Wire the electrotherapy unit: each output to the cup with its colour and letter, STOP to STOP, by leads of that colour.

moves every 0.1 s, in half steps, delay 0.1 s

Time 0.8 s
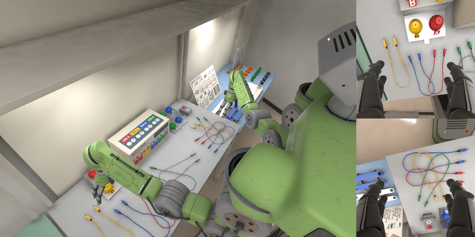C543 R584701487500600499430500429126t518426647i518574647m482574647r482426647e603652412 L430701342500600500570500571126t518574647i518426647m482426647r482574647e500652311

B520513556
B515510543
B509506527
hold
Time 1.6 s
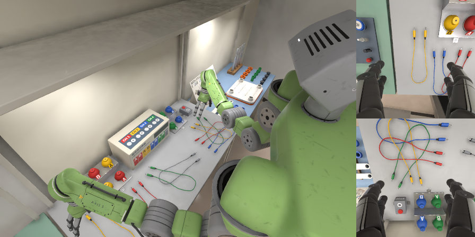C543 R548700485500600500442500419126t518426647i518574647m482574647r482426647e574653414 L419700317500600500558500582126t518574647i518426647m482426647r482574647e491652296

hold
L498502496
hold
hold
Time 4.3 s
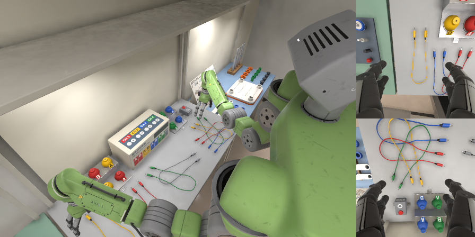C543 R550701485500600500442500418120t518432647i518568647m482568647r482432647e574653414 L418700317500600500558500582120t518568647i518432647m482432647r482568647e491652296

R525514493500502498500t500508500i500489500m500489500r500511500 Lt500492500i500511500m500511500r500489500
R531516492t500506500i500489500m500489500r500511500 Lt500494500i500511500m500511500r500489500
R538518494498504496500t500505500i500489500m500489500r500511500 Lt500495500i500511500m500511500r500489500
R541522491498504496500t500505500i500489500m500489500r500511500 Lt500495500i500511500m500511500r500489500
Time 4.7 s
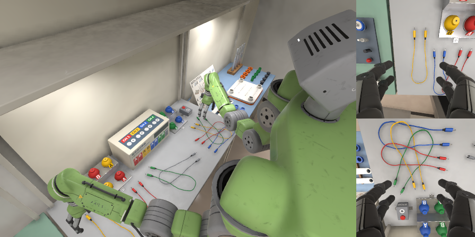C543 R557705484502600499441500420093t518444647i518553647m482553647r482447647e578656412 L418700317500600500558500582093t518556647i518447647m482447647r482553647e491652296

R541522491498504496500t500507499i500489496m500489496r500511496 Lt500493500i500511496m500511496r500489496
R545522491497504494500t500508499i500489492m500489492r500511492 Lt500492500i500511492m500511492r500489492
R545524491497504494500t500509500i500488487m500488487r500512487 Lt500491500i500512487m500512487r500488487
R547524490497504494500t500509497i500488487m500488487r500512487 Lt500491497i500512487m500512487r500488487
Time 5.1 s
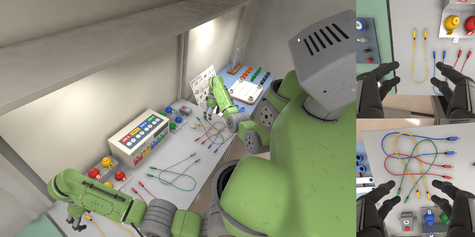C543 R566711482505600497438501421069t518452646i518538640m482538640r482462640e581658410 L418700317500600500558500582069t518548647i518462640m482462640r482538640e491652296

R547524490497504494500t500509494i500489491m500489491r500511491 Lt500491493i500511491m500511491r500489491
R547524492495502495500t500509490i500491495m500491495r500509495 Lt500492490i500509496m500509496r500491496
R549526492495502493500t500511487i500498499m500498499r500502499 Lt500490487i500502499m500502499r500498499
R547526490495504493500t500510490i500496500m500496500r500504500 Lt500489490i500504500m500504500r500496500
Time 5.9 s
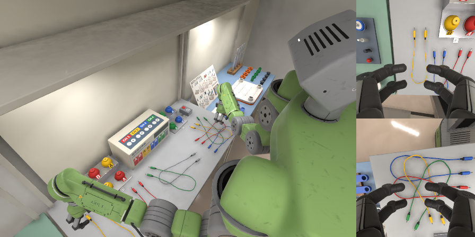C543 R585721480513599491435501424035t518474631i518525631m482525631r482475631e586661409 L418700317500600500558500582035t518527631i518475631m482475631r482525631e491652297

R543528491495504495500i500499500m500499500r500501500 Lt500497499i500499500m500499500r500501500
R543526491495504495500t500504498i500503502m500503502r500497502 Lt500496498
R539524491 Li500492503m500492503r500508503
R533526492498502496500 Li500496501m500496501r500504501
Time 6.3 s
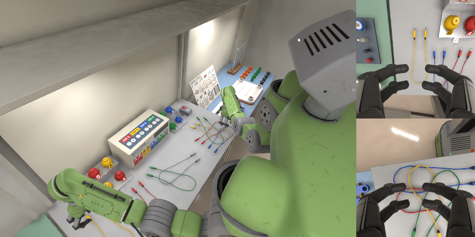C543 R594728478516598487433501426030t518476631i518522630m482522630r482478630e589663409 L418700317500600500558500582031t518524631i518478630m482478630r482522630e491652297

R529524493498502496500i500502500m500502500r500498500
R525522493496502498500
R521520493498502498500
R517520492498502498500
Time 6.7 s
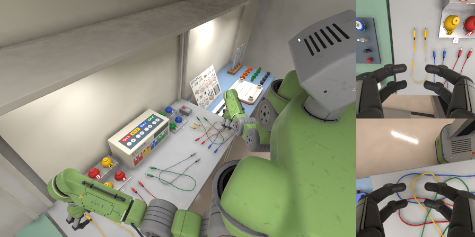C543 R601734476517597483432500427033t518475631i518524631m482524631r482475631e591665410 L418700317500600500558500582033t518525631i518476630m482476630r482524630e491652297

R511516495
R507512495
R505510495
R504510496
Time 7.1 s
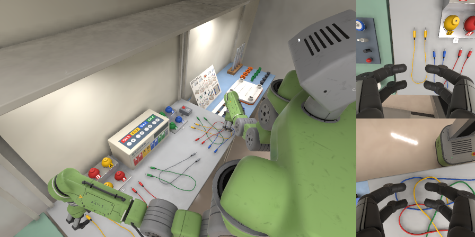C543 R603737476518597483431500427033t518475631i518525631m482525631r482475631e592666410 L418700317500600500558500582033t518525631i518476630m482476630r482524630e491652297

R504510496
R504508498
hold
R502500498
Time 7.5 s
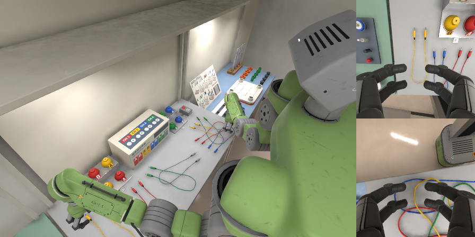C543 R603739476518597483431500427033t518475631i518525631m482525631r482475631e592666410 L418700317500600500558500582033t518525631i518476630m482476630r482524630e491652297

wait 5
R502496496 L502498496
hold
hold
hold
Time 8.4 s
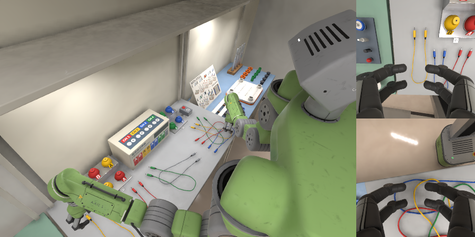C543 R603739475518597483431500427033t518475631i518525631m482525631r482475631e592666409 L418700317500600500558500582033t518525631i518476630m482476630r482524630e491652296

R502510500t500504500i500497500m500497500r500503500
R504520500500498500500t500506500i500495500m500495500r500505500
R506524499
R504522500502498500500i500495500m500495500r500505500
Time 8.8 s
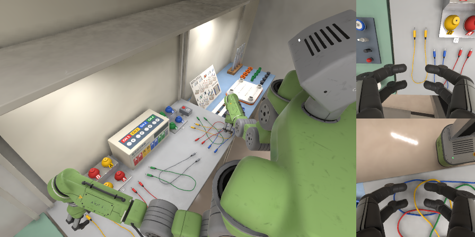C543 R604742475518597483432500427026t518480631i518522631m482522631r482478631e592667410 L418700317500600500558500582033t518525631i518476630m482476630r482524630e491652296

R502522500t500502500
R502520498
R502510498t500501499i500494498m500494498r500506498
Rt500500499i500499500m500499500r500501500
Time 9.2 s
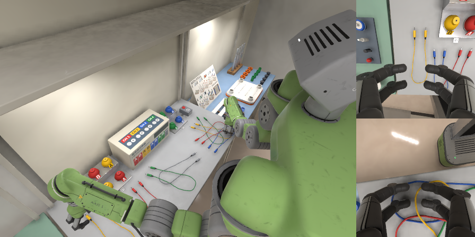C543 R604746476518597483432500426020t518482631i518518630m482518630r482482630e592668411 L418700317500600500558500582033t518525631i518476630m482476630r482524630e491652296

R500502496t500501499i500496499m500496499r500504499
Rt500500501i500502501m500502501r500498501
Rt500502501i500498501m500499502r500501502
Rt500505501i500496501m500497502r500503502
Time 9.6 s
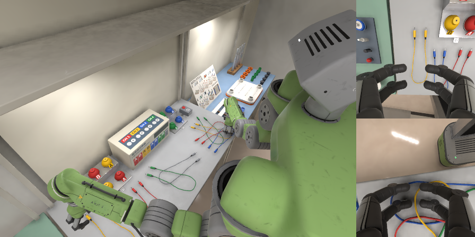C543 R604747475518597484432500426017t518483630i518515630m482515629r482485629e592668410 L418700317500600500558500582033t518525631i518476630m482476630r482524630e491652296

R502500498
Rt500505500i500495500m500496501r500504501
Rt500504500i500495500m500495500r500505500
Rt500504500i500495500m500495500r500505500
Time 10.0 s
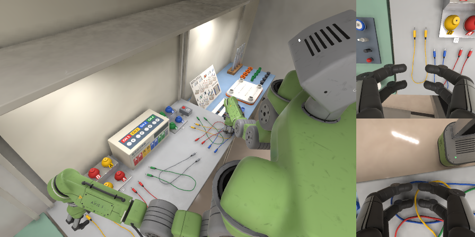C543 R604746476518597484432501426008t518488631i518511631m482512630r482488630e592668410 L418700317500600500558500582033t518525631i518476630m482476630r482524630e491652296

Rt500504500i500495500m500495500r500505500
Rt500504500i500495500m500496501r500504501
Rt500504500i500495500m500495501r500505501
Rt500505500i500494500m500495500r500505500
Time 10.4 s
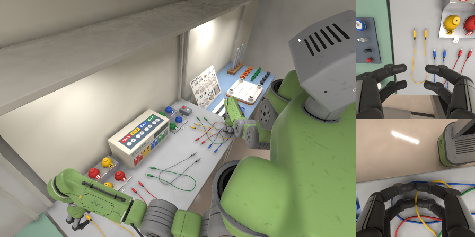C543 R604746476518597484432501426000t518492631i518506631m482508631r482492631e592668410 L418700317500600500558500582033t518525631i518476630m482476630r482524630e491652296

Rt500505499i500494499m500499499r500501499
Rt500506499
Rt500503497i500494496m500495497r500505497
Rt500510492i500484489m500486492r500515492
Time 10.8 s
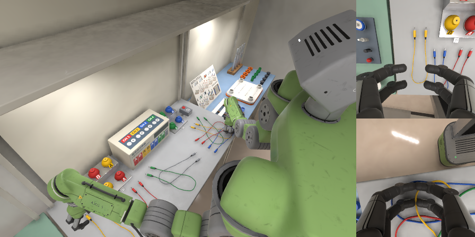C543 R604746476518597484432501426000t518494633i518506633m482508631r482492631e592668410 L418700317500600500558500582033t518525631i518476630m482476630r482524630e491652296

R502492496t500516485i500474478m500476483r500524483
R501476494t500521481i500469470m500470475r500530475
R503452494502500500500
R503432492504500500500t500520483i500470472m500473478r500527477
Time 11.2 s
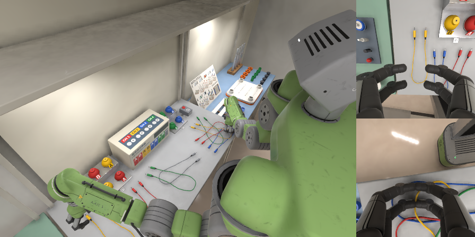C543 R604744475518597484432500426000t518495631i518504631m482504629r482495629e592668410 L418700317500600500558500582033t518525631i518476630m482476630r482524630e491652296

R501416488512500503500
R498402486525500505500
R498392482533500506500
R498390480535500506500
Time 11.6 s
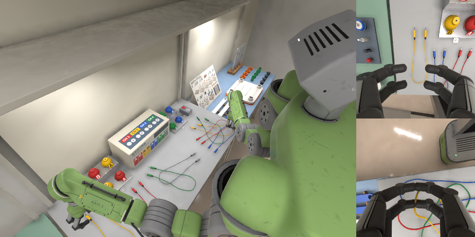C543 R604724473516599498432509427000t518495631i518504631m482504629r482495629e592668395 L418700317500600500558500582033t518525631i518476630m482476630r482524630e491652296

R498390482537500506500
R496392484537500506500
R494392487535500506500e500492448
R494392487535500506500e499492454
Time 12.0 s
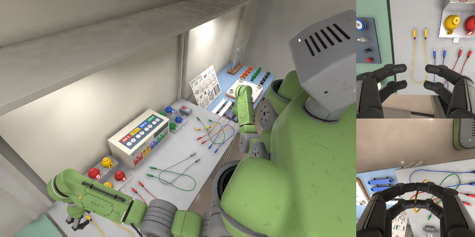C543 R603701471512596525432526432000t518495631i518504631m482504629r482495629e592668382 L418700317500600500558500582033t518525631i518476630m482476630r482524630e491652296

R495392489537500508500e499496460
R493394491537500508500e498498464
R491394493537500506500
R489394495539500506500
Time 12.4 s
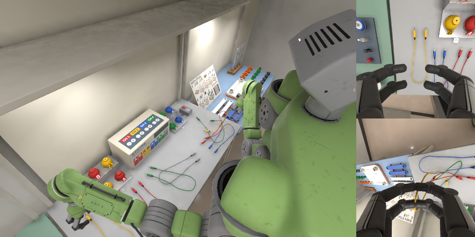C543 R602680469508588547430539440000t518495631i518504631m482504629r482495629e592667375 L418700317500600500558500582033t518525631i518476630m482476630r482524630e491652296

R489396495539500508500
R489398495537500508500
R492404497533500506500
R492418499529500505500
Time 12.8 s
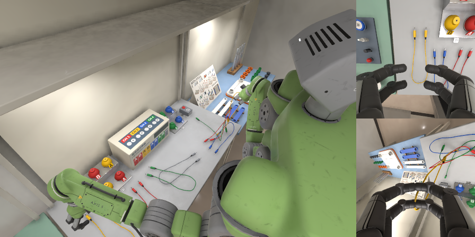C543 R599657469504571570428551453000t518495631i518504631m482504629r482495629e592668371 L418700317500600500558500582033t518525631i518476630m482476630r482524630e491652296

R494436499523500505500
R496452498515500504500
R500470498508500501500
hold
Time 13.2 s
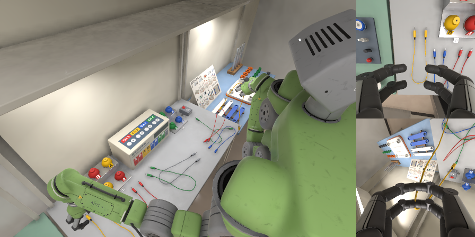C543 R597641469502558582426556462000t518495631i518504631m482504629r482495629e592667373 L418700317500600500558500582033t518525631i518476630m482476630r482524630e491652296

hold
hold
hold
hold
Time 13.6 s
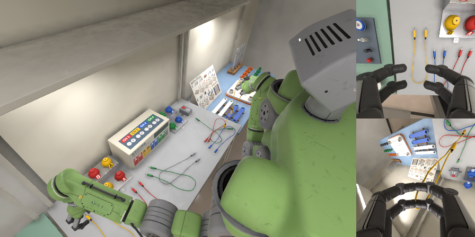C543 R597641469502557582426556462000t518495631i518504631m482504629r482495629e592667373 L418700317500600500558500582033t518525631i518476630m482476630r482524630e491652296

R504500500
hold
hold
hold
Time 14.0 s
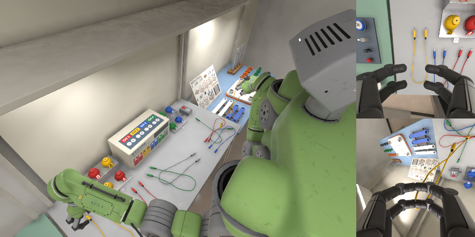C543 R597641469502557582426556462000t518495631i518504631m482504629r482495629e592667373 L418700317500600500558500582033t518525631i518476630m482476630r482524630e491652296

hold
hold
hold
hold
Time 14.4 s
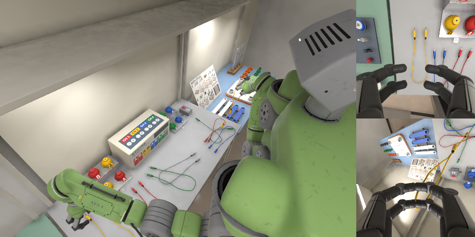C543 R597641469502557582426556462000t518495631i518504631m482504629r482495629e592667373 L418700317500600500558500582033t518525631i518476630m482476630r482524630e491652296

hold
hold
hold
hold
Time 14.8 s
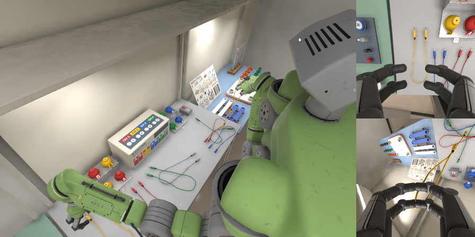C543 R597641469502557582426556462000t518495631i518504631m482504629r482495629e592667373 L418700317500600500558500582033t518525631i518476630m482476630r482524630e491652296

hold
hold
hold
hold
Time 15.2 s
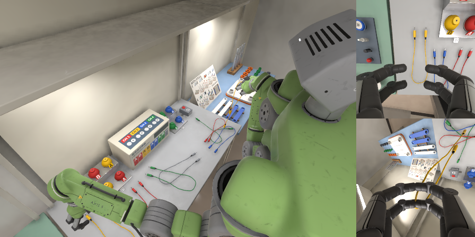C543 R597641469502557582426556462000t518495631i518504631m482504629r482495629e592667373 L418700317500600500558500582033t518525631i518476630m482476630r482524630e491652296

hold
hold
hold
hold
